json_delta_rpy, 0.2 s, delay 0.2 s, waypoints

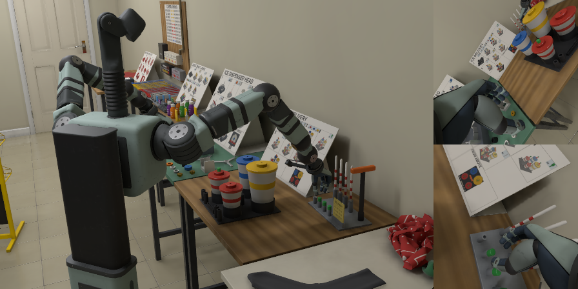R 546 -505 75, 1 0 -100, 94 -35 1, 28, tips 13 19 104, 20 60 105, 5 60 105, -8 34 55. L 534 140 228, 2 1 -100, -64 77 -1, 54, tips 13 -6 104, 18 -72 106, 3 -73 105, -10 -73 102. Base. Camera -1095 -905 813, 85 42 -31, 43 -90 -5

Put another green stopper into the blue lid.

{"right": {"position": {"x": 1.8, "y": 0.9, "z": -2.0}, "grip": 0.31, "thumb": {"thumb_x": 0.0, "thumb_y": 3.0, "thumb_z": 0.0}, "index": {"index_x": 0.0, "index_y": -2.0, "index_z": 0.0}, "middle": {"middle_x": 0.0, "middle_y": -3.0, "middle_z": 0.0}, "ring": {"ring_x": 0.0, "ring_y": 0.0, "ring_z": 0.1}}, "left": {"position": {"x": 0.1, "y": -0.2, "z": 0.1}, "thumb": {"thumb_x": 0.1, "thumb_y": 0.0, "thumb_z": 0.0}, "index": {"index_x": 0.1, "index_y": -0.4, "index_z": 0.0}, "middle": {"middle_x": 0.0, "middle_y": -0.2, "middle_z": 0.0}, "ring": {"ring_x": 0.0, "ring_y": 0.6, "ring_z": 0.0}}, "base": {"forward": 0.0, "left": -0.1, "turn_left": 0.1}}
